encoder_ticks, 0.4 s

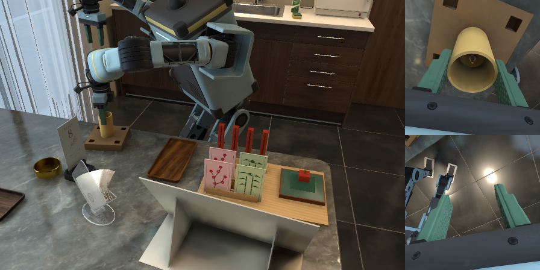R joints 152 55 -103 124 117 -93 39, 375 -236 352, 0 0 -100, 48 -88 0, 56. L joints 125 8 -116 98 97 -65 58, 440 -1 113, 0 1 -100, -47 -88 -1, 54. Torso joints 421. Base. Camera 732 1198 783, -45 -71 -53, -85 52 3
3780,2676,880,3463,3382,984,2492,56,3469,2144,733,3166,3147,1303,2708,54,421,0,0,2048

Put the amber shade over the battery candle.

3779,2676,880,3462,3382,984,2492,56,3468,2141,731,3163,3145,1302,2709,72,421,0,0,2048
